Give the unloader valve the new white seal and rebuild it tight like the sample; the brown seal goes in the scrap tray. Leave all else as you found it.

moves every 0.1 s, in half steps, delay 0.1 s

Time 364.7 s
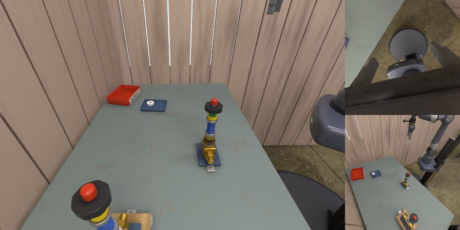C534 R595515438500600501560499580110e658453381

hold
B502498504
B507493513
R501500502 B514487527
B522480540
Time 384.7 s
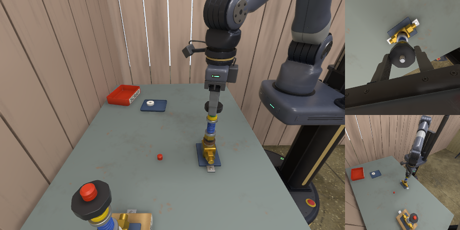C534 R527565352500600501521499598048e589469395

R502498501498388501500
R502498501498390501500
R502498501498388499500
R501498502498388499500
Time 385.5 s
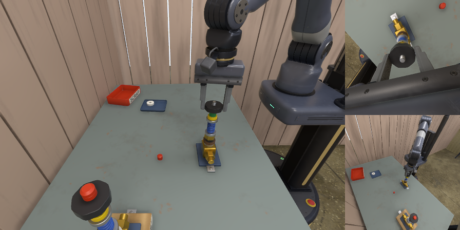C534 R527565352499600501401499510048e589468395

R502498501498388499500
R502498501499388498500
R502498501499388498500
R502498501500388500500
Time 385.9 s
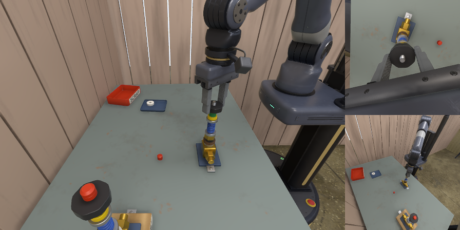C534 R527565352500600500426500433048e589468395

R502498501500388500500
R502498501500388500500
R502498501498394501500
R502498501500434500500
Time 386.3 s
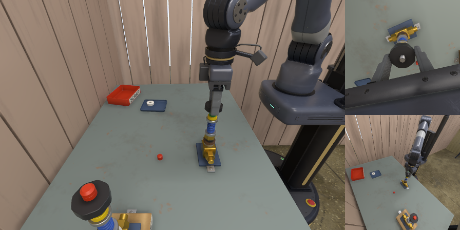C534 R527565352500600500489500401048e589469395

hold
R502498501498496501500
hold
hold
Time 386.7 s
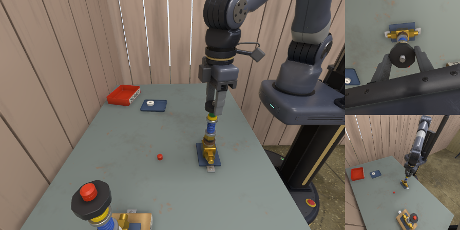C534 R527565352500600500519500402048e589469395

R502498501500502500514
R502498501500512500500
R502498501500550500500
R501498502500590500500
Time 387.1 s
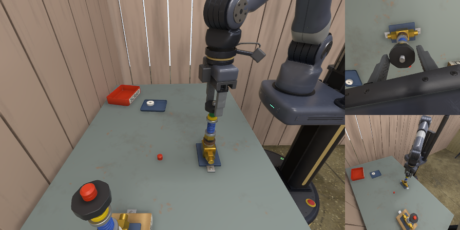C534 R527565352500600501511501401061e589469395

R501498502500608500500
R501498502500612500500
R501498502500610500500
R501498504500610500500
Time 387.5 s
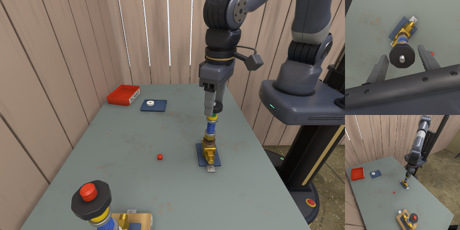C534 R527565352500600500437500423062e589469395

R501498504500612500500
R501500502500610500500
R501500502502612499500
R502498501502610499500
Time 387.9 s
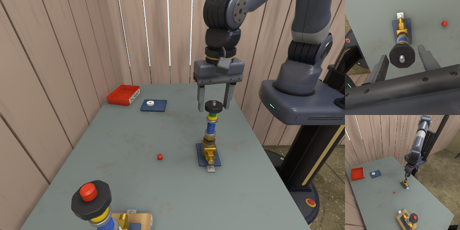C534 R527565352500600500400500495062e589468395

R502498501500612500500
R503498503500612500500
R501498504500612500500
R501498502500610500500
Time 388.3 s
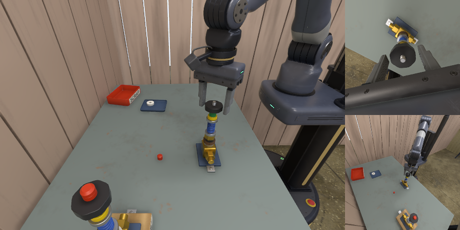C534 R527565352500600500429500571062e589469395

R501498502500612500500
R501498502500612500500
R501498502500610500500
R502500501500610500500
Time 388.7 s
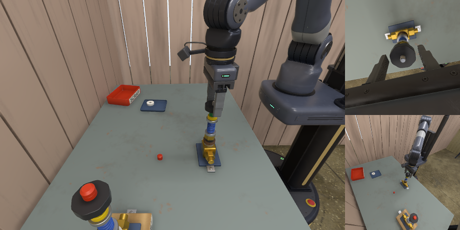C534 R527565352500600500495500600062e589469395

R503500503500612500500
R503498503500612500492
R501498502500612500500
R501498502500604500500
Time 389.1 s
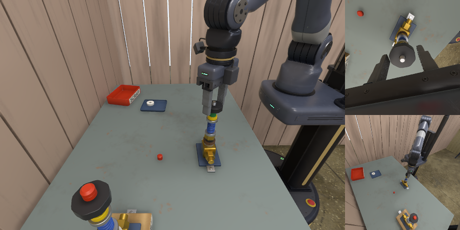C534 R527565352500600500577500564054e589468395

R501498502500564500500
R501498504500522500500
hold
R502498501500500500460
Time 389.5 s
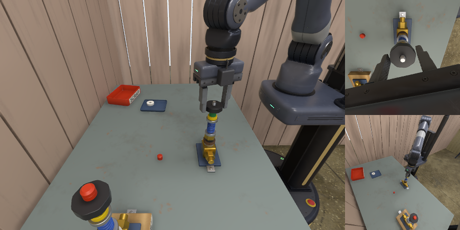C534 R527565352500600500596500529054e589469395

R502498501500500500460
R501498502500500500460
R501498502498500501490
R501498502498492501490
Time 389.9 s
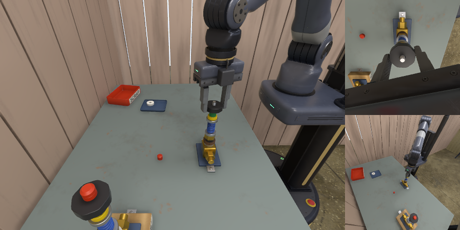C534 R527565352500600500596500529049e589469395

R501498502500452500490
R501498502500412500500
R501498502498392501500
R501498502498388501500
